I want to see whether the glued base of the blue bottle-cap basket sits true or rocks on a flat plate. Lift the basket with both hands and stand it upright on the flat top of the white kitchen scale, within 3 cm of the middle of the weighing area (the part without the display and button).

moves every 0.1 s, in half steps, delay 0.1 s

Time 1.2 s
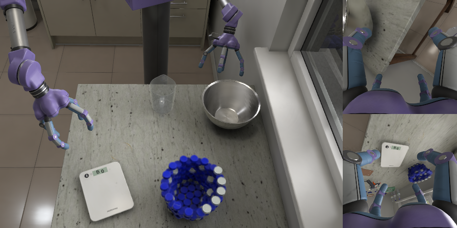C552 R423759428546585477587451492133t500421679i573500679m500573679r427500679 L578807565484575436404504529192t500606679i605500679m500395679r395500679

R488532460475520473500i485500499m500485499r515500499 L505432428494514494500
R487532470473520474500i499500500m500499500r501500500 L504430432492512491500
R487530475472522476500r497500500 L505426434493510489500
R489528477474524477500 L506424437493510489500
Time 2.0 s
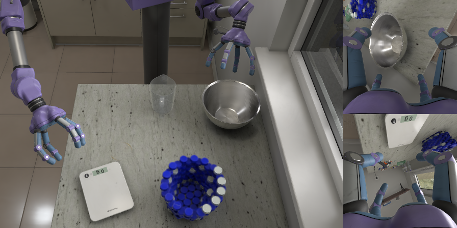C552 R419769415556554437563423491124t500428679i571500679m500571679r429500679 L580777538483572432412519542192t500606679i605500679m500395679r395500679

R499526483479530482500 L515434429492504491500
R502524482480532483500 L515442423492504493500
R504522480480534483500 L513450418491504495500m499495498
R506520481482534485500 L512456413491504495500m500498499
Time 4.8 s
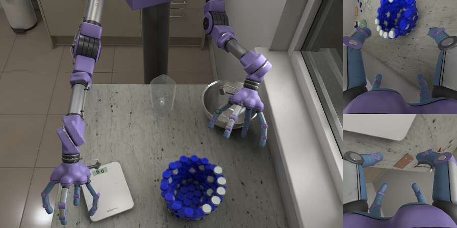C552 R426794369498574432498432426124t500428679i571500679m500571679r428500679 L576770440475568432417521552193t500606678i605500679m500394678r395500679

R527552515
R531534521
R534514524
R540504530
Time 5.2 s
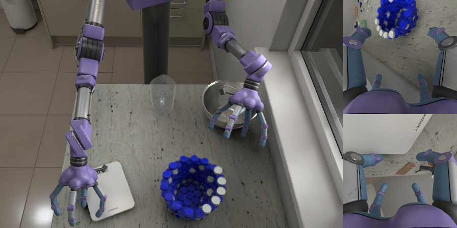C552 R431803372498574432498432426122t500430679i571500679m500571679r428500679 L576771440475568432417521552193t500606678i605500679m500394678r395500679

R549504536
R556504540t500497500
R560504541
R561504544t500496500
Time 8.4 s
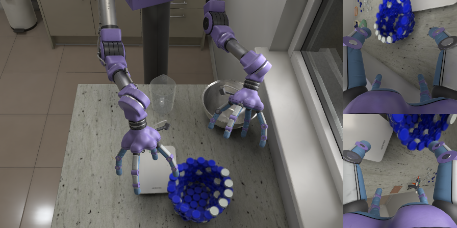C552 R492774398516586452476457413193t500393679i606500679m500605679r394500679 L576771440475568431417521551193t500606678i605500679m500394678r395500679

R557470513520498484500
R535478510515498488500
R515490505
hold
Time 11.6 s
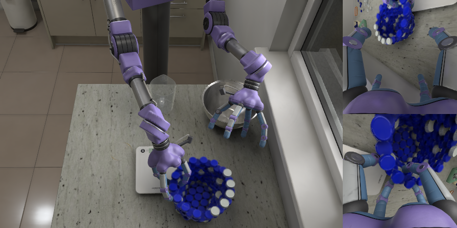C552 R518794398530589467472475407120t500431679i521498677m499571678r480497676 L576771440475568431417521551193t500606678i605500679m500394678r395500679

Rt500508499
R502502501503496499500
R508504503503492499500r516503490
R515504507500486500500
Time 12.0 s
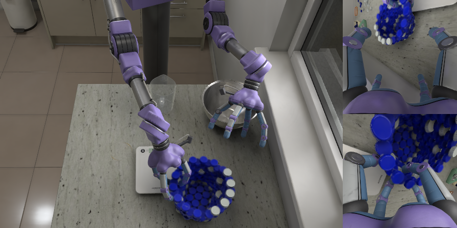C552 R518794398531589467474475407119t500432678i521498677m499570678r480497676 L576770440475568431417521551193t500606678i605500679m500394678r395500679

R521504513500478500500
R520502515503472499500m502478497
R517502518504470499500
R513502519504474501500
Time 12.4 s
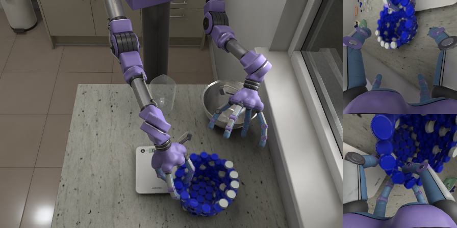C552 R522794400536589472489474404118t500433678i521498676m498570678r481497676 L576770440475568431417521551193t500606678i605500679m500394678r395500679

R507502517502482501500r516504491
R503502511503488499500
hold
R499502504m503478497
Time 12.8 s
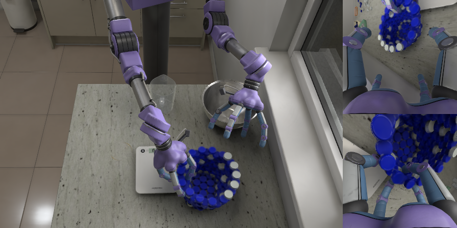C552 R524794403539589476501474403118t500433678i521498676m499570678r481498676 L576770440475568431417521551193t500606678i605500679m500394678r395500679

hold
Ri481503489
Rm501478497r515504491 L501508496t500487500i488500500m500513500r512500500
L503520491502498501500
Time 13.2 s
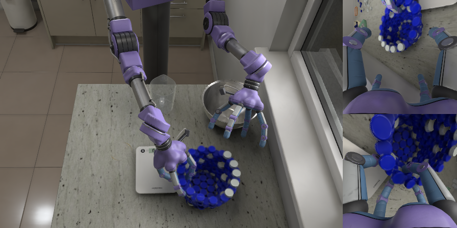C552 R524794403539589477501474403118t500433678i522498677m500570678r481498676 L576770440475568431417521551193t500606678i605500679m500394678r395500679

L503538484503496499500t500490500i489500500m500513500r511500500
L499558478503496497500t500495500i489500500m500513500r511500500
Ri481504489 L492574472t500496500i488500500m500513500r512500500
L484580467t500495500i488500500m500513500r512500500
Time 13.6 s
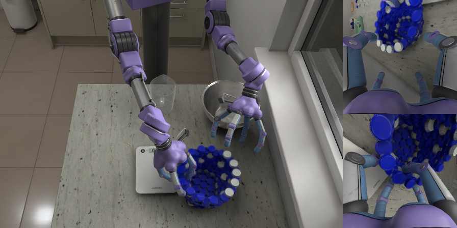C552 R524794403539589477501474403118t500433678i522498677m500570678r481498676 L576780436477570432416520550158t500591679i588500679m500413679r412500679

L475572466500498500500t500493500i488500500m500513500r512500500
L468556468t500492500i488500500m500513500r512500500
L469538473t500491500i488500500m500513500r512500500
L473522480t500491500i488500500m500512500r512500500
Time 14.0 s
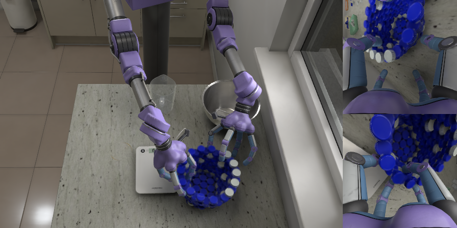C552 R524794403539589477502474403118t500433678i522498677m500570678r481498676 L571794429477570432416520550133t500582679i573500679m500429678r427500679

L480510489t500490500i488500500m500512500r512500500
Lt500491500i488500500m500512500r512500500
Lt500499500i488500500m500512500r512500500
Rm500478497r514505492 L501500498t500503500i488500500m500512500r512500500
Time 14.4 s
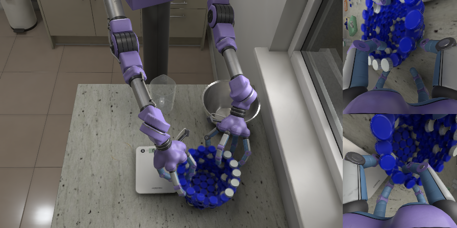C552 R524794403539589477501474403118t500433678i522498677m500570678r481498676 L567796427477570432416521550111t500572679i561500679m500442679r439500679

Li488500500m500511500r512500500
Ri481505489 Li488500500m500511500r512500500
Li487500500m500512500r513500500
Li487500500m500512500r513500500
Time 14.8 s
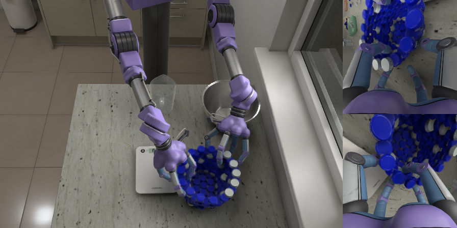C552 R524794403539589477501474403118t500433678i522498677m500570678r481498676 L567796427477570432416521550098t500575679i544500679m500457679r456500679

Li487500500m500498500r513500500
Li487500499r513500499
Li497500499r513500499
Li501500499r513500500
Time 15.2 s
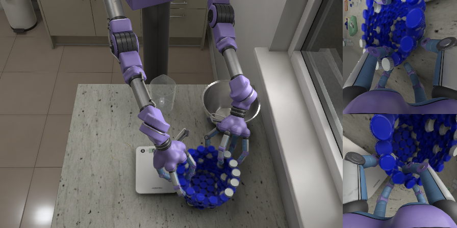C552 R524794403539589477502474403118t500433678i522499677m500570678r481498676 L567796426477570432416521549099t500576679i532500680m500457679r472500679

Lt500495500i492500497m500507498r503500498
Lt500488499i482500492m500517494r508500493
Lt500482498i474500488m500525490r514500488
Lt500482498i475500488m501524490r514500491
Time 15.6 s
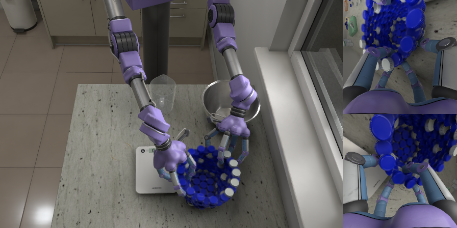C552 R524794403539589477502474403118t500433678i522499677m500570678r481499676 L567796426477570432416521550094t500573679i530500679m499460678r482500674

Lr508500495
R498492499 L502494501m504522491r502500499
R498478499 L502482501m505522491r501500500
R491460503502506501500m498478497 L496464499500502500500i477499488m503522491
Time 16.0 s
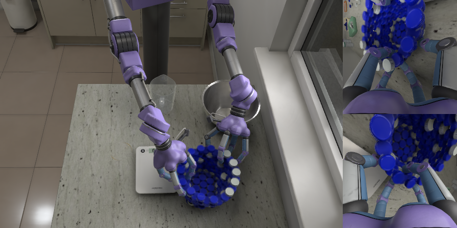C552 R524794403539589477502475403118t500433678i522498677m501570678r481499675 L567795427477571433416521551092t500573679i528501679m496461678r491500669

R478444509502510501500 L488446498498506499500
R466444520502514501500 L479444499497510501500
R456458532501520498500 L472458503497514501500
R450470542501524498500 L468470506497518501500
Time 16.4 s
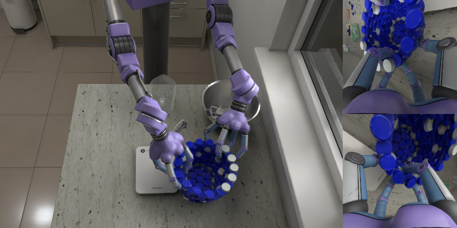C552 R519784407537590475496475403118t500433678i522499677m500570678r482499675 L563786427472571435420520556092t500573679i527501678m495462678r491500669

R445480551503526499500i480506488 L463478511497520501500
R442484559502528501500 L459482514497524501500
R440492566502532501500 L458490518498526499500
R443496569503532499500 L456494517497526501500
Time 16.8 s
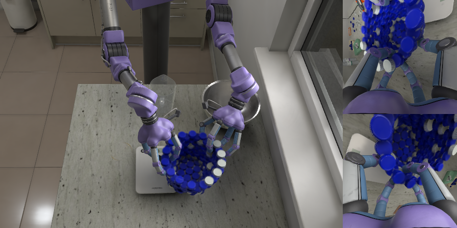C552 R509780416533589470481474405118t500433678i522499677m500570678r482499675 L556783430462571440430520568092t500573679i527501678m495462678r491500669

R446500573503532499500 L458498519499526502500
R450502574503532499500 L459500520499526502500
R456508574503530499500m497478497r513504493 L463506523497524501500
R465514573503528499500 L469512523497522501500
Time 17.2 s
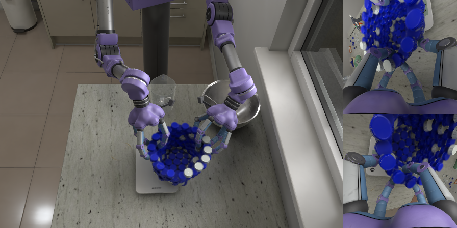C552 R496781433525589463459475412118t500433678i522499677m500570678r482499675 L545783435449571451448520583092t500573679i527501678m495462678r491500669

R480516559502522501500 L482516523499516502500
R493516540502514501500 L496514518499508502500
R499512521503508499500 L503512511497502501500
R499504508
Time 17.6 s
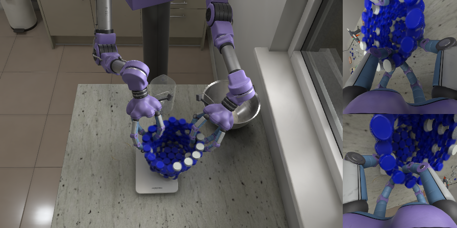C552 R492785444520590460450475417118t500433678i522499677m500570678r481499676 L541787440444571457458520588091t500573679i527501678m495462678r491500669

hold
hold
R500508500 L503508497
R500518500 L503518497
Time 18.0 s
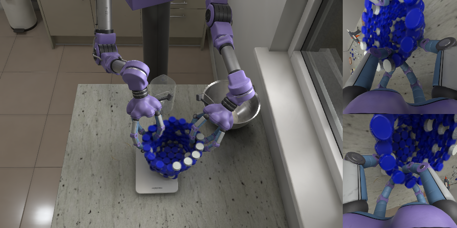C552 R492785445520590460449475418118t500433678i522499677m500570678r481499676 L541787441444571457458520589091t500573679i527501678m494462678r491500669

R500524500 L503524497
R500522500 L504522495
R500514500 L503514497
R500506500501504498500
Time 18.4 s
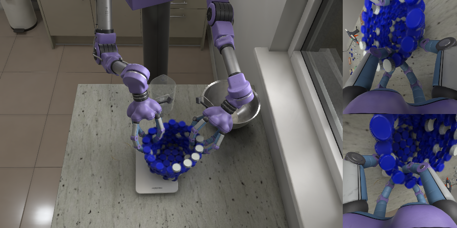C552 R493790445520589460449474418118t500433678i522499677m500571678r482499676 L541791440444570457458521588091t500573679i527501678m496462678r491500669

L503508499
hold
Rt501506500i480506488m496477497r512503493
hold
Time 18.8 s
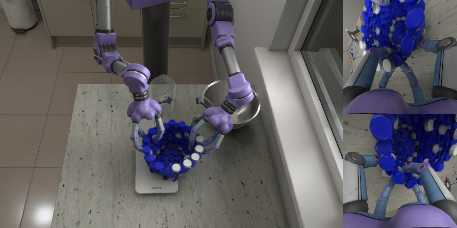C552 R492790445520589459449474418118t500433678i522499677m500571678r482499676 L541792440444570456458521588091t500573679i527501679m496462678r491500669

Lt500484498i479499488m504520491r500500499
Lt500493501i499499498m504503499r480500509
Lt500511502i540499505m504467505r440500515
Lt500525501i564499502m503442502r420500510
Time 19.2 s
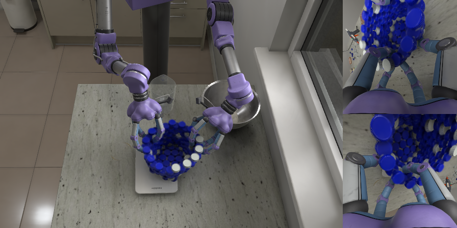C552 R492790445520589459449474418118t500433679i522499676m498571678r481499676 L541792440444570456458521588094t500573679i531500679m498459678r480500675

Rt501505499m499477497 Lt500526499i564500498m501444499r435500501
Rt501505499 Lt500516498i539500495m500467496r460500495
Rt501505499m500477497 Li516500496m500488497
Rt501505500 Lr493500498
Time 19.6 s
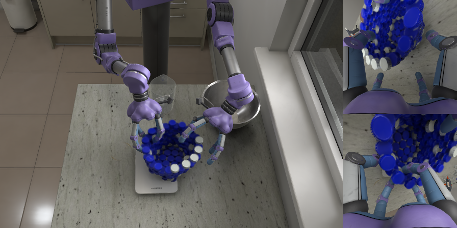C552 R492790445519589459448474419118t500433678i521500676m498570678r481499676 L542792440444570456457521588178t500599679i597500680m500402680r404500680

Rt501505500
Rt501506500
Rt501506499
Rt501506499r512504493
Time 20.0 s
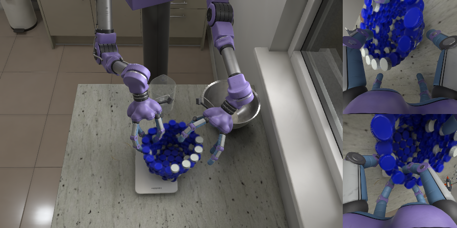C552 R492790445519589459448474419118t500433679i521500676m498571678r481499676 L542792440444570456457521588180t500600679i600500679m500400679r401500679

Rt501505499m500476497 L502498501
Rt501505500 L517494499
Rt501505500 L534484499
Rt501505499 L549460504
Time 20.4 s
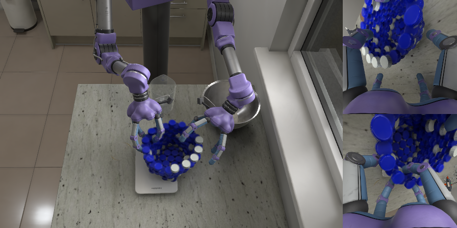C552 R492790445519589459448474419118t500433678i521500676m498570678r481499676 L544791440444570456457521588180t500600679i600500679m500400679r401500679

R498504499t501506499i480505489 L553438512
R492504491t501505499 L552422522
R486502480t501505500 L542416531
R478502471t501505500 L535418539
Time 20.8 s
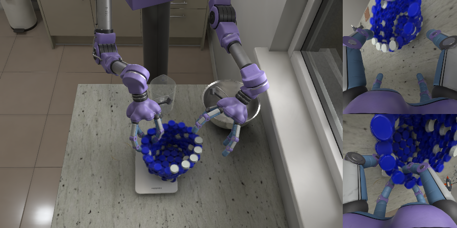C552 R491790444519589459448474419118t500433678i521499676m499570678r481499676 L555777444444570455457521588180t500600679i600500679m500400679r401500679

R475504468t501505500 L535424548500498500500
R473504468t501506499m500476496 L535432558499496497500
R473502468t501506499 L532440568499494497500
R474502466 L533452577497494495500
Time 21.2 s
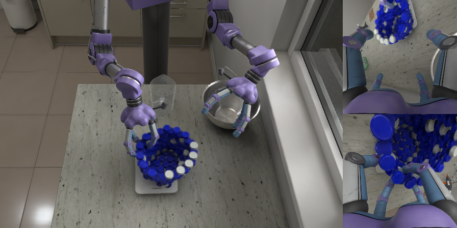C552 R486790437520589459448474419118t500433678i521499676m499570678r481499676 L563761455447571453454523586180t500600679i600500679m500400679r401500679

R474504466t501506500m501477497 L535464585497492495500
R473504468t501506500 L536474594497490495500
R476502471t501506500 L534484600497492495500
R484502480i481504489r511505494 L532494599499494496500
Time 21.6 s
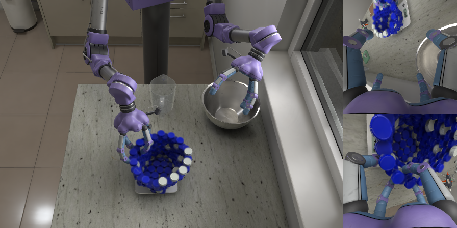C552 R480790430520589459448474419118t500433679i521499676m499570678r481499676 L571754474454571447449528581180t500600679i600500679m500400679r401500679

R492504491t501506499 L529502594499494496500
Rt501506499 L523506582
Rt501506499 L518508561
L511506535
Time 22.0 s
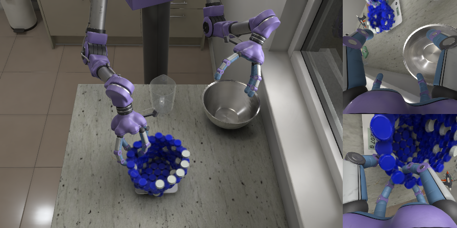C552 R479790428520589459448474419118t500433678i521499676m499570678r481499676 L576754491459571444446531579180t500600679i600500679m500400679r401500679

Rt501505500 L504504514
Rt501505500
hold
Rt501506499
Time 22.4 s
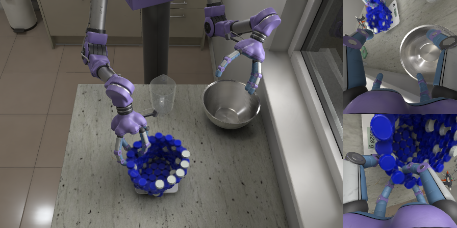C552 R479790428520589459448474419118t500433679i521499676m499570678r481499676 L577754496458572445447530579180t500600679i600500679m500400679r401500679

Rt501506499 L500500500
Rt501506499
Rt501505499
Rt501505499i480504488
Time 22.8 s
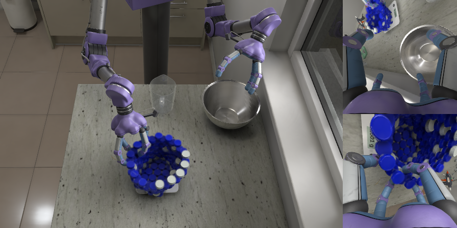C552 R479790428519589459448474419117t500433678i521499676m499570678r481499676 L577754496458572445447530579180t500600679i600500679m500400679r401500679

Rt501505499m502476496
Rt501505500
Rt501505500
Rt501506500
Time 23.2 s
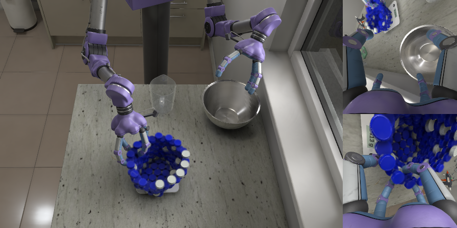C552 R479790428519589459448474419118t500433678i521499676m499570678r481499676 L577754496458572445447530579180t500600679i600500679m500400679r401500679

Rt501506500
Rt501506499
Rt501505499
Rt501505499
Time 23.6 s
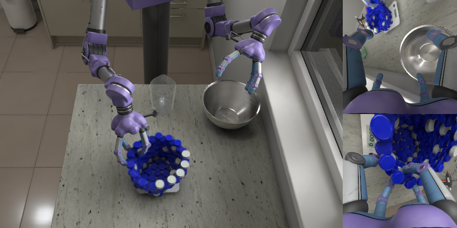C552 R479790428520589459448474419118t500433678i521499676m499570678r481499676 L577754496458572445447530579180t500600679i600500679m500400679r401500679

Rt501505500
Rt501506500
Rt501506500
Rt501506499
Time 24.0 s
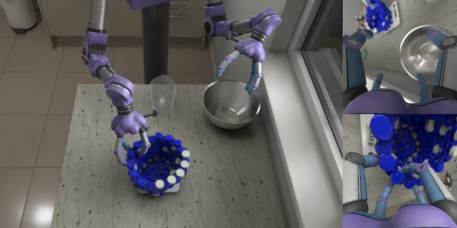C552 R479790428520589459448474419118t500433678i521499676m499570678r481499676 L577754496458572445447530579180t500600679i600500679m500400679r401500679

Rt501505499
Rt501505499
Rt501505500m502476497
Rt501505500
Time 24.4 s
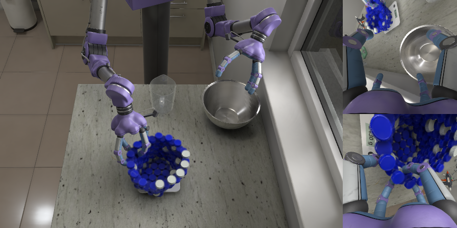C552 R479790428519589459448474419118t500433678i521499676m499570678r481499676 L577754496458572445447530579180t500600679i600500679m500400679r401500679

Rt501506500
Rt501506500
Rt501506499
Rt501505499r510505494
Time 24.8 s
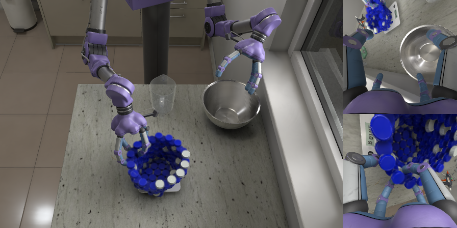C552 R479790428520589459448474419118t500433679i521499676m499570678r481499676 L577754496458572445447530579180t500600679i600500679m500400679r401500679

Rt501505499
Rt501505500
Rt501505500i480503489r510505495
Rt501506500
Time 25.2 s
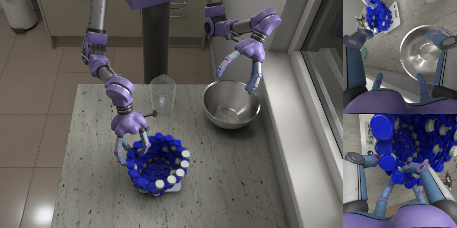C552 R479790428519589459448474419118t500433678i521499676m499570678r481499676 L577754496458572445447530579180t500600679i600500679m500400679r401500679

hold
Rt501506499
Rt501506499i480504488
Rt501506499
